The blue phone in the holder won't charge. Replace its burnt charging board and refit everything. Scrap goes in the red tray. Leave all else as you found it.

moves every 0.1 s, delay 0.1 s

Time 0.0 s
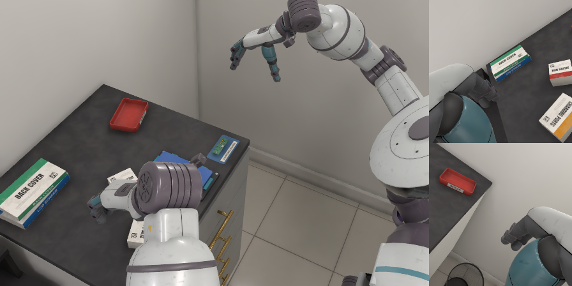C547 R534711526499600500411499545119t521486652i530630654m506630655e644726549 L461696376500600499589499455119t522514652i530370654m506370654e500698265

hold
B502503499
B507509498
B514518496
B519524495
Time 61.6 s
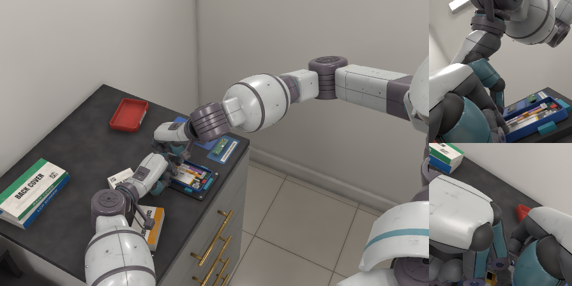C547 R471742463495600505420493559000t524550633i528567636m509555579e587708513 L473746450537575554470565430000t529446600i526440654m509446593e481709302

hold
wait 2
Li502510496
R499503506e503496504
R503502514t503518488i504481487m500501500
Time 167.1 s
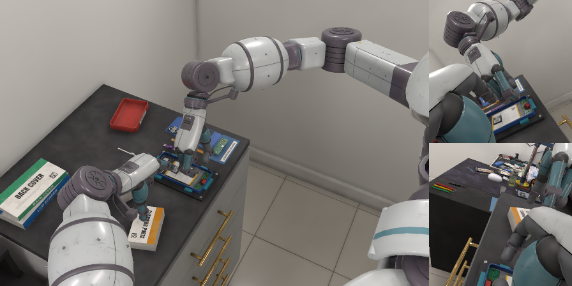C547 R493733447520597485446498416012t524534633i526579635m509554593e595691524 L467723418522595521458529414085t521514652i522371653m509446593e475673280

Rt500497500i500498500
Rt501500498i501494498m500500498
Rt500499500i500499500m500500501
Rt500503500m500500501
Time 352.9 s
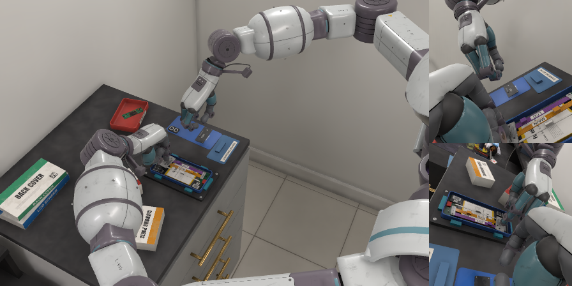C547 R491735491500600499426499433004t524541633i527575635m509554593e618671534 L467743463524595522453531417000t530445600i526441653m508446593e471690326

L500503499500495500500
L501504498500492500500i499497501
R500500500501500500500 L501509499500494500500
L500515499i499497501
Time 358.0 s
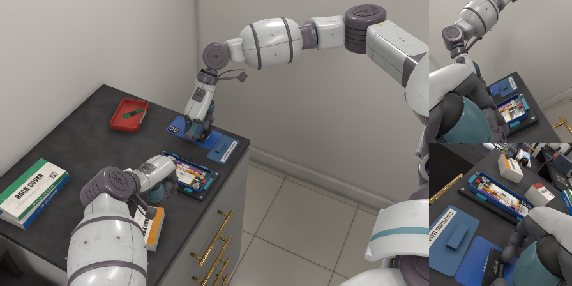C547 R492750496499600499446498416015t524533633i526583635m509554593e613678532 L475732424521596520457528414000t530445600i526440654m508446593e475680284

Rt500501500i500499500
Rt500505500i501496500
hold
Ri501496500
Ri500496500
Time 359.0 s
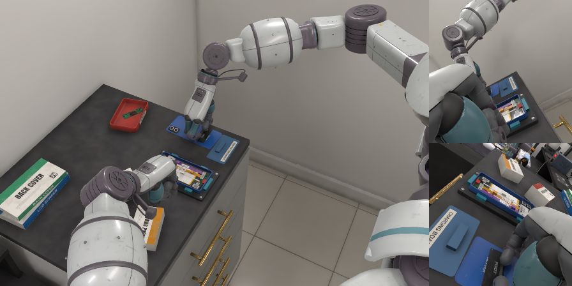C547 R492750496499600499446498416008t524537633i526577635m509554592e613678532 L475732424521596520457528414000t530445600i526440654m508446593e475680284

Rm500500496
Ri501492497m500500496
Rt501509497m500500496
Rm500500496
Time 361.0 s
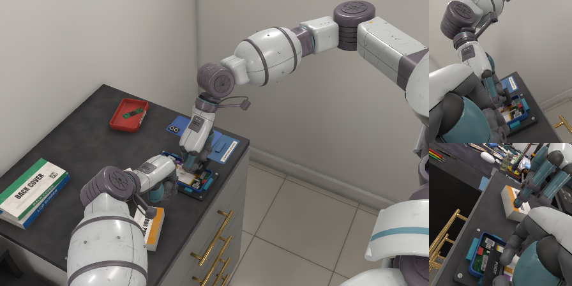C547 R491742453499600499443499418008t524537633i526577635m509555579e602675530 L475732424521596520457528414000t530445600i526440654m508446593e475680284

R500504481
R500508493
R500507500
hold
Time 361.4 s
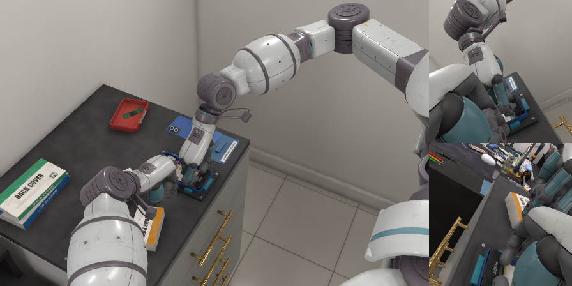C547 R491744448499600499443498418008t524537633i526577635m509555579e600676529 L475732424521596520457528414000t530445600i526440654m508446593e475680284

hold
hold
R499500500
R498500500500499500500
R498503500
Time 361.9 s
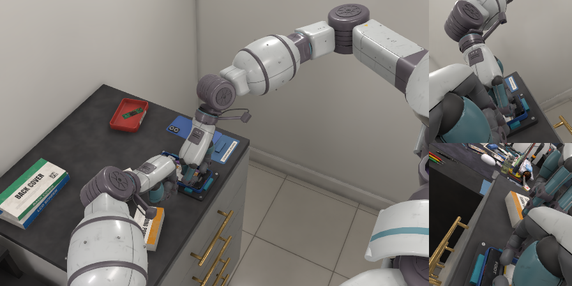C547 R491744448499600499443498418008t524537633i526577635m509555579e599677529 L475732424521596520457528414000t530445600i526440654m508446593e475680284

R499505499
hold
Rt500505498i501493497m500501499
Rt500502500i501493498
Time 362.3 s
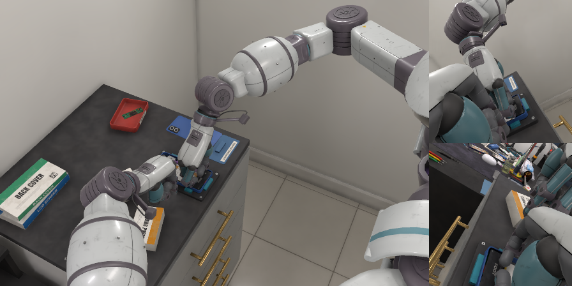C547 R490746448499600499444498417000t525546630i527573634m509555579e599677529 L475732424521596520457528414000t530445600i526440654m508446593e475680284

Rt500502500
Rt500502500i501492497
Rt500503500
Ri502491497
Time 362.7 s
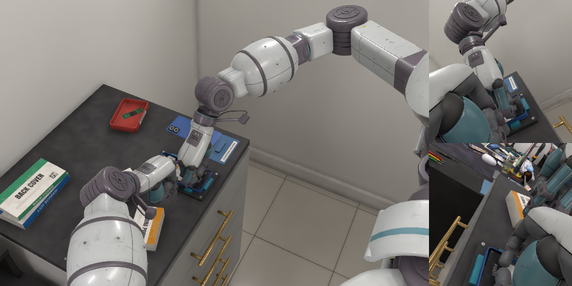C547 R490745447499600499444498417000t525548630i527572635m509556578e599677529 L475732424521596520457528414000t530445600i526440654m508446593e475680284

Rt500502500
hold
Rt499498501i500496497m500499503
Rt499490503i499504499m500499507
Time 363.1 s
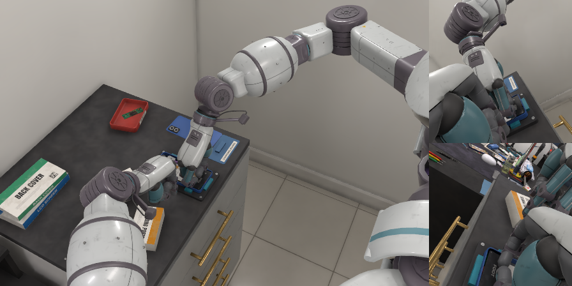C547 R490745447499600499444498418000t525550630i528571636m509556578e598677529 L475732424521596520457528414000t530445600i526440654m508446593e475680284

Rt499484504i498511500m500497511
Ri499511500m500499510
Rt500490502i499508500m500500508
R500501500t500494501i500503500
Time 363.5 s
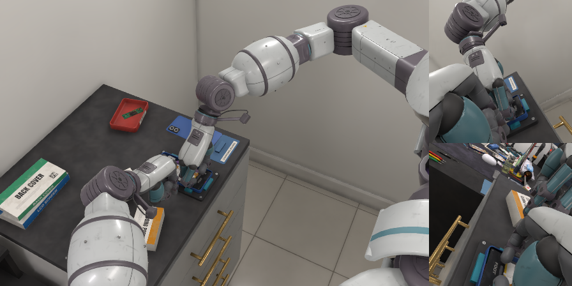C547 R491745448499600499443498418011t524536633i526582635m509553590e599677529 L475732425521596520457528414000t530445600i526440654m508446593e475680284

Rt500496500m500501502
Rt500500499
Ri500499500
hold
Rt500501500
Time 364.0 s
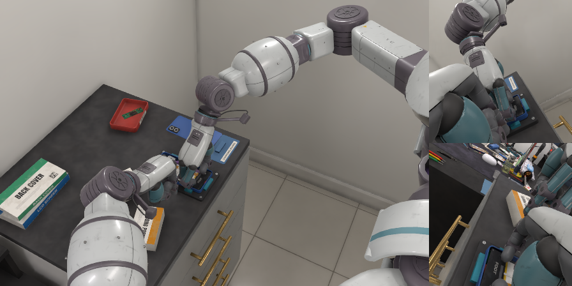C547 R490746448499600499444498417015t524533633i526583635m509554593e599677529 L475732424521596520457528414000t530445600i526440654m508446593e475680284

hold
R500499500t500499500i500502500
R499490504500501500500t500495500i499505500
R498481510500502500500t500493501i499507500
R497480525500507500500t500494500e512486506
R498486540501513499500e520486508 L501500501
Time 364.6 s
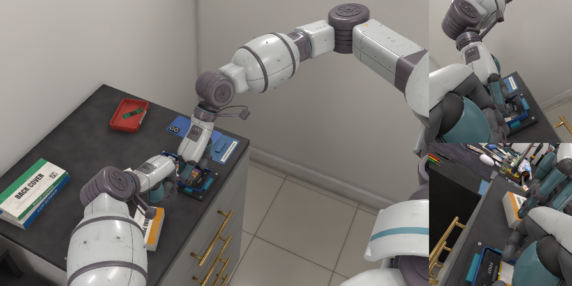C547 R490740451499600498441498419023t524528634i525589635m509554593e602674530 L475732424521596520457528414000t530445600i526440654m508446593e475680284

R498489549501517499500i500501500e525488509 L507501508
R498491551500519499500e526490508 L514503517500501500500
R497492552500519500500e525491507 L522506527501502499500
R496491550501519500500e522491505 L527506534502502499500
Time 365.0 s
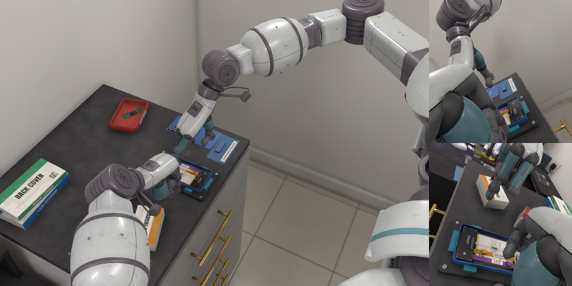C547 R489736469500600499425499434026t524526633i525590635m509554593e610670533 L478733428522596520457528414000t530445600i526440654m508446593e474681287

R498494540501515500500e515494503 L530509536
R498494529501511500500e510495502 L527508534502501500500
R499499515501506500500e505498501 L519516521
R499499505 L507519509
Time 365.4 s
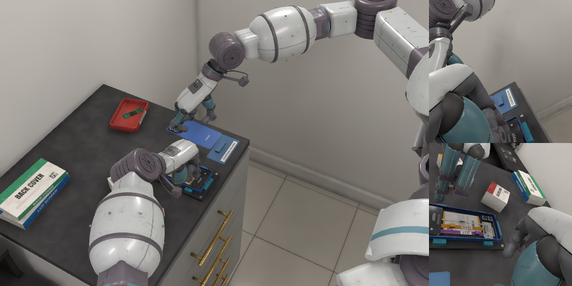C547 R488733488500600500411500454026t524526633i525590635m509554593e618667535 L492737444523595522455530416000t530445600i526440654m508446593e472685301

L501517501
L500512499
L500507500500497500500
L500507500500495500500
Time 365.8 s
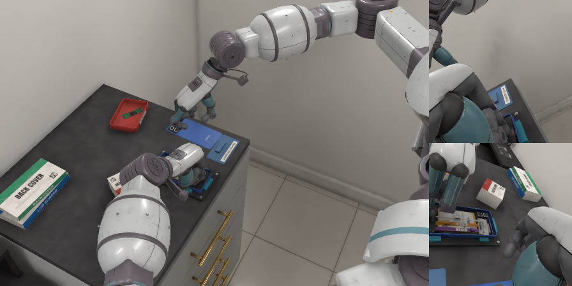C547 R488733489500600500411500455026t524526633i525590635m509554593e618667535 L492743445523595522456531416000t530445600i526440654m508446593e473688301

L500511499500496500500e501501495
L500516499e501504498
L500520500e501507501
L500523500i499500500
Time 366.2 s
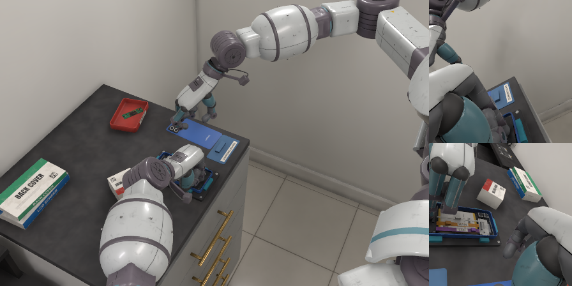C547 R488732488499600500411500455026t524526633i525590635m509554593e618667535 L492744445522594524460532414000t530445600i526440654m508446593e473687300

L500516500
L500506500
L500496501
L500488501e497489500
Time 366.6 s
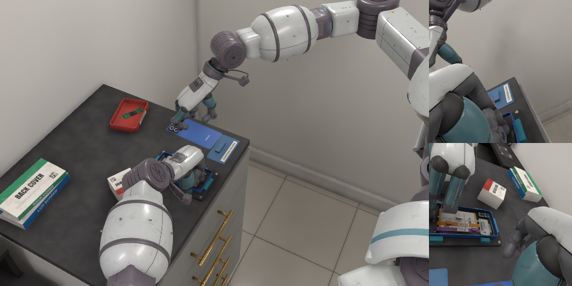C547 R488733488500600500411500455026t524526633i525590635m509554593e618667535 L492744445523594524460532414000t530445600i526439654m508446593e473688300

L500487500e498489500
L501493499i500501500
hold
hold
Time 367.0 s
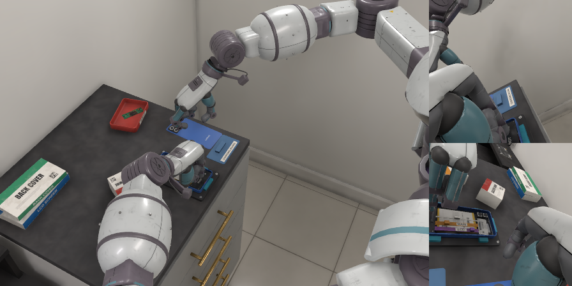C547 R488732489500600500411500455026t524526633i525590635m509554593e618667535 L493740445522595523459531414000t530445600i526440654m508446593e472685300

hold
Li500501500
L500499500
R501500500 Li500501500
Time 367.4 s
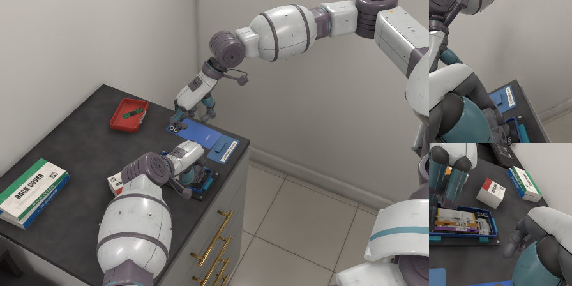C547 R488733489500600500411500455026t524526633i525590635m509554593e618667535 L492740445522595523459531414000t530445600i526440654m508446593e472685300

L500500501
hold
hold
hold
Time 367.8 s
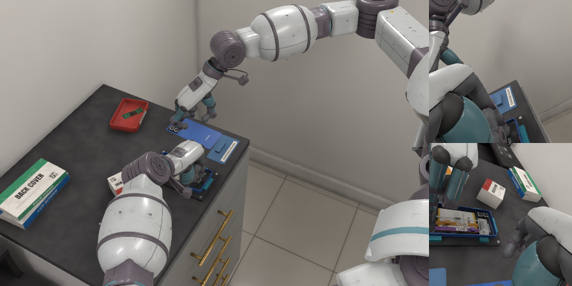C547 R488733489500600500411500455026t524526633i525590635m509554593e618667535 L492740445522595523459531414000t530445600i526441654m508446593e472685300

R494503504500511500500 L499494499
R488506508500522501500 L497488496
R485508510500527501500 L486486484
R484508510500528501500 L475488472499501500500e503492477
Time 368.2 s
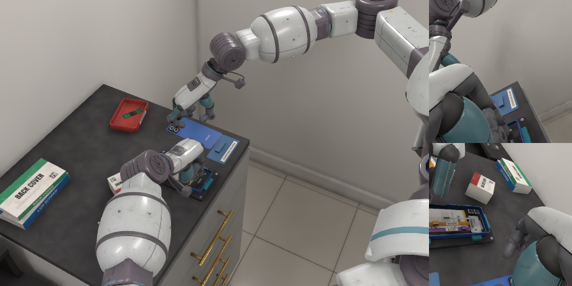C547 R485734491499600500403500475026t524526633i525590635m509554593e617668535 L491736444522595523459531414000t530445600i526441654m508446593e472683297

R484507510501529502500e488504498 L468489464e505491473
R484507510501529502500e485506497 L466489462499501501500e506492473
R484507510501529502500e482509495 L466489462498501501500e507492475
R484509510501528501500e478511493 L468490465e506492479
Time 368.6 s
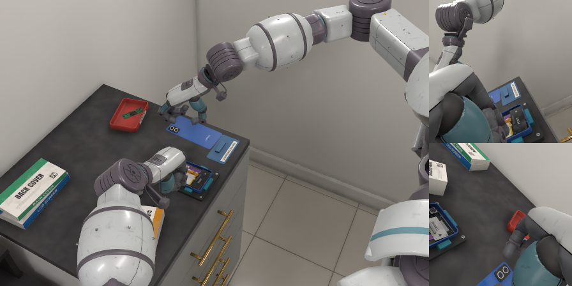C547 R479737495498600500401498512026t524526633i525590635m509554593e613669534 L479732430521595522458530414000t530445600i526441654m508446593e474680288

R483510510501528502500e475512492 L474492472499501500500
R484514510501527501500e474514491 L481495480499501500500
R489520507501520501500e480513492 L490497490
R494522504502512501500
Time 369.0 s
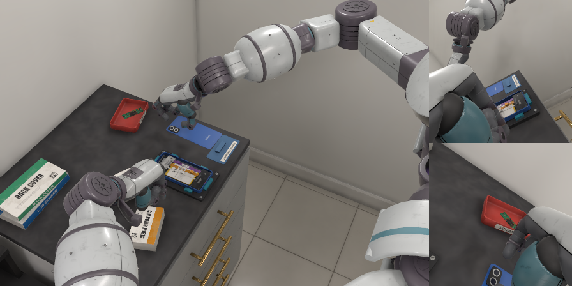C547 R471743500497600501416497555026t524526633i525590635m509554593e601676530 L467728417521595521457528414000t530445600i526441654m508446593e477678280

R498517502
hold
hold
R500500499500500500500
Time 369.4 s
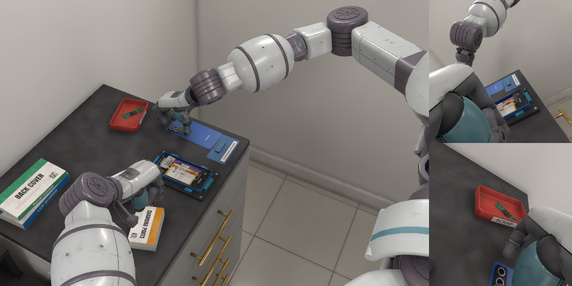C547 R470748501496600503420495560026t524526633i525590635m509554593e599678529 L467728417521596520457528414000t530445600i526441654m508446593e476677280

hold
hold
R501503501
R501506502
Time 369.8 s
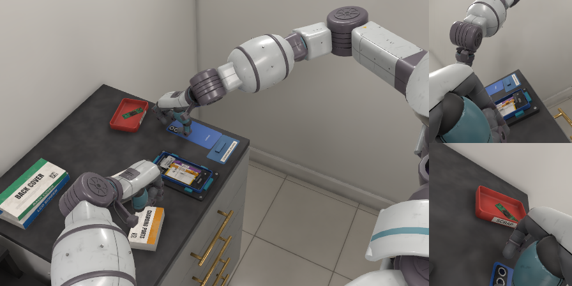C547 R470748501497600503420495560026t524526633i525590635m509554593e599678529 L467728417521596520457528414000t530445600i526441654m508446593e476677280

R501507502
R501506502
R501504501
hold
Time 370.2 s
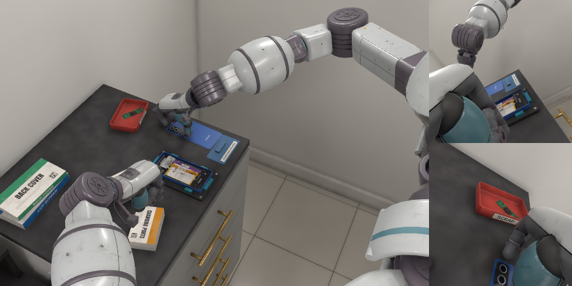C547 R471751502497600503420495560026t524526633i525590635m509554593e600679529 L467728417521596520457528414000t530445600i526441654m508446593e476677280

hold
R500501500t500503500i500496500
Rt500505500i501495500
Ri501495500
Rt500503500i501495500
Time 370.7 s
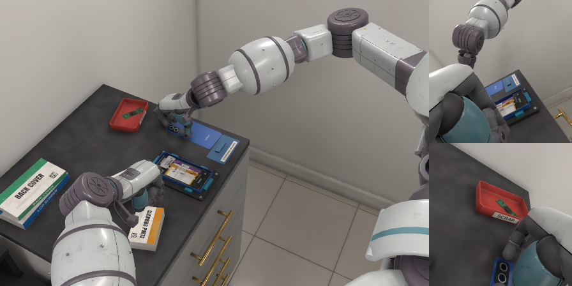C547 R471751502497600503420496560022t524528633i525587635m509554593e600679529 L467728417521596520457528414000t530445600i526441654m508446593e476677280

Rt500502500i499500500
Rt500502501i500501500
Rt500503501
Rt500503500
Rt500503500
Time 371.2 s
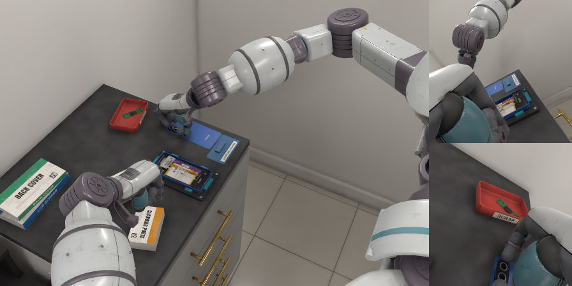C547 R471751502497600503420496560017t524532633i526586635m509554593e600679529 L467728417521596520457528414000t530445600i526441654m508446593e476677280

Rt500503500
hold
Rt500502500
Rt500500499i500496499m500500499
Rt501504498i501492497m500499496
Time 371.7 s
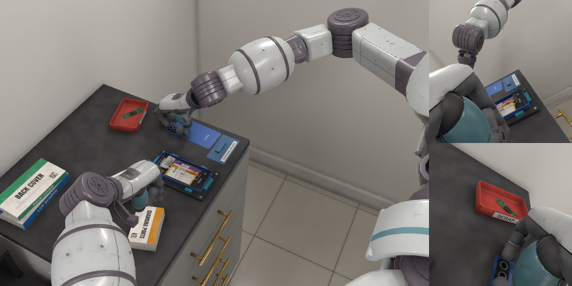C547 R471751502497600503420496560014t524535633i526586636m509554593e600679529 L467728417521596520457528414000t530445600i526441654m508446593e476678280

Rt501507497i502489496
Rm500500496
Rt501509497i502489496m500500496
Ri501489496m500500496
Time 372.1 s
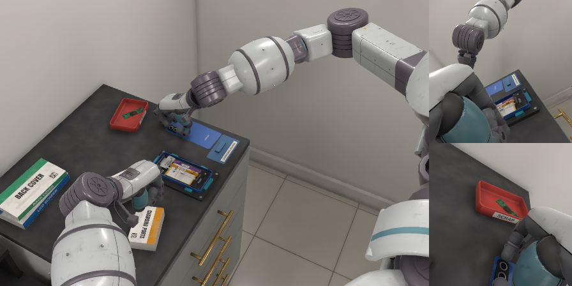C547 R471751502497600503420496560015t525535633i526585635m509554588e600679529 L467728417521596520457528414000t530445600i526441654m508446593e476677280

Rm500500496
Rm500500496
hold
R500499500m500500496
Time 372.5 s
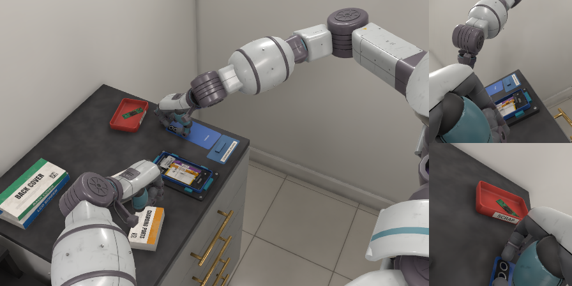C547 R471751502497600503420496560015t525534633i525585636m509554583e600679529 L467728417521596520457528414000t530445600i526441654m508446593e476677280

R500496500
R500491500
R500488500m500502498
R500487500
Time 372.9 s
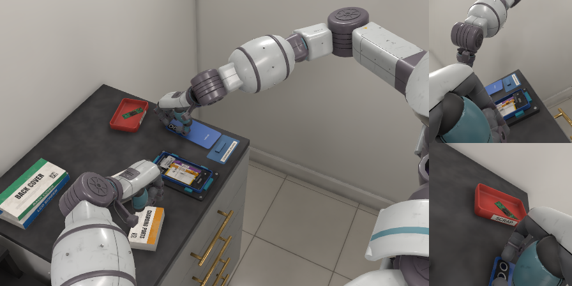C547 R471748502496600503420495560015t525534634i525585636m509554580e600678529 L467728417521596520457528414000t530445600i526441654m508446593e476677280

R500487500
R500490500
R500495500
hold
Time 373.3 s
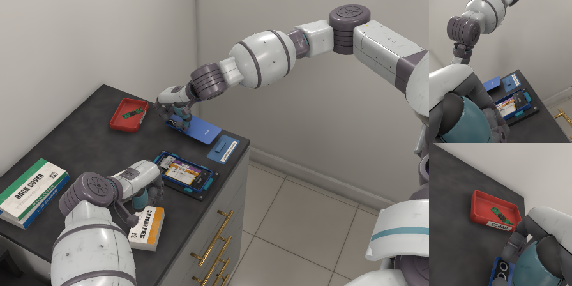C547 R471744502496600503420495560016t525534634i525585636m509556579e600677529 L467728417521596520457528414000t530445600i526441654m508446593e476677280

hold
R500495500e500494501
R499490497500499500500
R497491483
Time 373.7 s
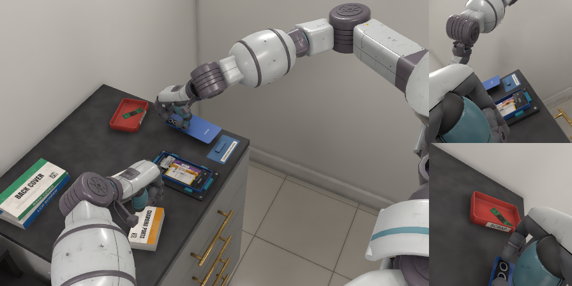C547 R471741501496600503420495560016t525534634i525585636m509556579e600675530 L467728417521596520457528414000t530445600i526441654m508446593e476677280

R496497468
R493499459500499500500e478503492
R492500455500498500500e475502490
R492500454500498499500t500510496e474504488
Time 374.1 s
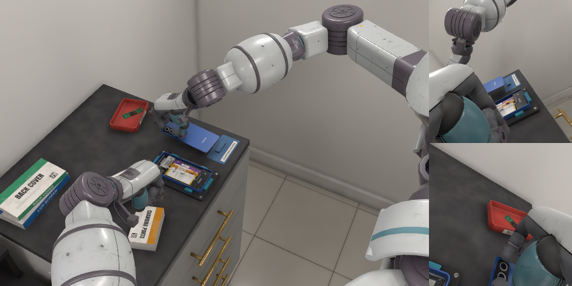C547 R468741485496600503419495558016t525534634i525585636m509556579e592676526 L467728417521596520457528414000t530445600i526441654m508446593e476678280

R493500454500498499500e473505487
R494501454e473505486
R494501455500499500500e473505485
R493499461500498500500e476503486
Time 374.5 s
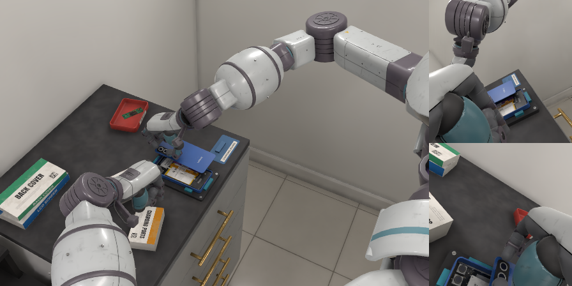C547 R465740465496600503418495557016t524534634i525585636m509556579e580678520 L467728417521596520457528414000t530445600i526441654m508446593e476677280

R495502469e481504488
R497504483
R499506494
R501505500
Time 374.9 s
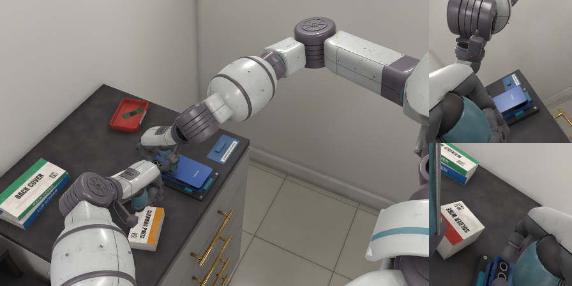C547 R463742456497600503417496556016t524534634i525585636m509556579e574680517 L467728417521596520457528414000t530445600i526441654m508446593e477677280

hold
hold
hold
R499503499
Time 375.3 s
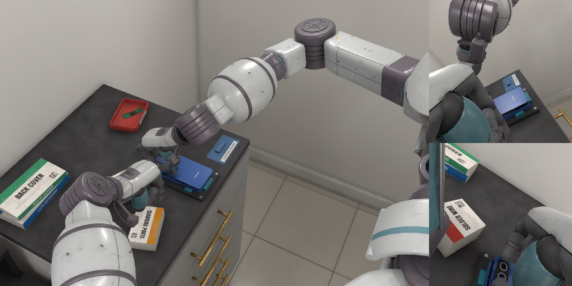C547 R464742456497600503417496556016t524534634i525585636m509556579e575680517 L467728417521596520457528414000t530445600i526441654m508446593e477677280

R498505499499499499500
R499505499
R500503501
R500502500
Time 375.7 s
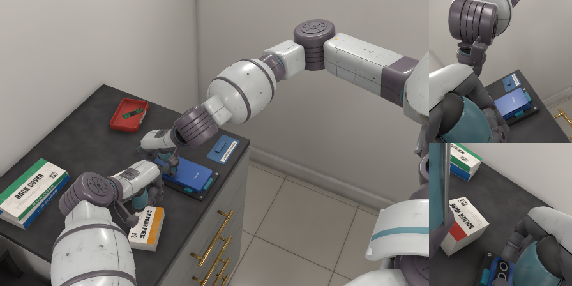C547 R463744456498600502416497555016t524534634i525585636m509556579e574681516 L467728417521596520457528414000t530445600i526441654m508446593e477677280

hold
hold
hold
R500500501500501500500
R501500502
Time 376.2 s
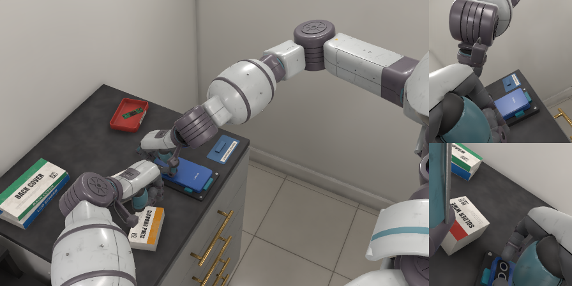C547 R463745456498600502417497555016t524534634i525585636m509556579e574682516 L467728417521596520457528414000t530445600i526441654m508446593e476677280

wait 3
Rt500505498i501495498
Rt501500500i500499500
Rt500499500i500501500
hold
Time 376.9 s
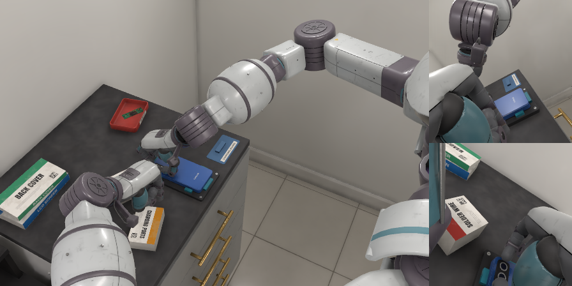C547 R463745456498600502417497556016t525534634i525585636m509556579e575682516 L467728417521596520457528414000t530445600i526441654m508446593e477677280

Rt500498500i500502500
Rt500498500i500502500
Rt500494501i499505500m500499503
Rt500493501m500498508
Rt500495500m500498509
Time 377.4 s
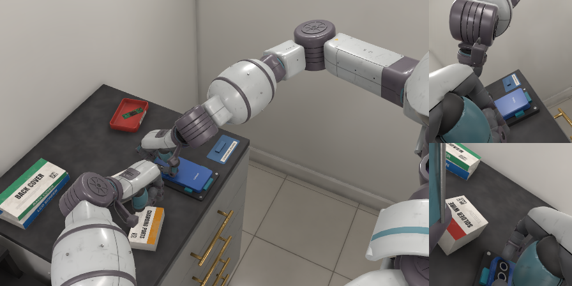C547 R463745456498600502417497556022t524530634i525589636m509555580e575682516 L467728417521596520457528414000t530445600i526441654m508446593e477677280

Rt500496500m500499509
Rt500498499m500501506
Ri500500499m500501504
hold
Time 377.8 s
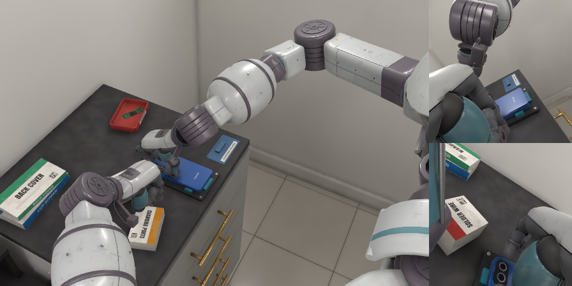C547 R463745456498600502417497556026t524525633i525591636m509554591e575682516 L467728417521596520457528414000t530445600i526441654m508446593e477677280

Rm500500501
hold
hold
R500487501
R503475504500497500500e505485507
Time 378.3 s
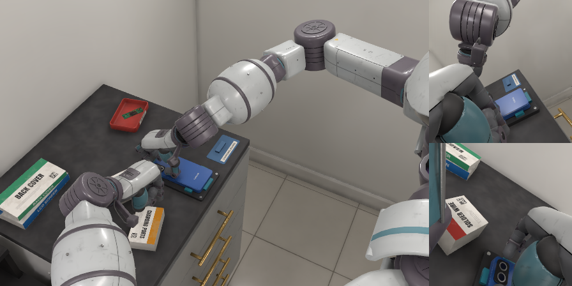C547 R463743457498600502417497556027t524525633i525591635m509554592e575681517 L467728417521596520457528414000t530445600i526441654m508446593e477677280

R512476516500488499500e524480519
R523486528500478499500e546483528 L501501502
R528490536499474499500e558485530 L504503512
R530491538499472499500e560484527 L508505524
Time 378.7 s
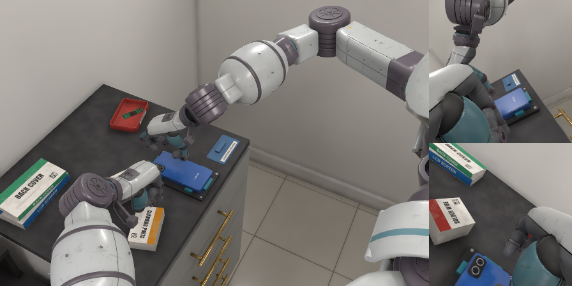C547 R470735465498600502407498536027t524525633i525591635m509554592e585675523 L467728417521596521457528414000t530445600i526441654m508446593e476678280

R529492539499471499500e559484523 L511509536500500500500
R528492538499472499500e555485518 L512512544501500499500
R527491537498473499500e548486513 L513512548
R526492535498474499500e540488509 L515512547502499500500
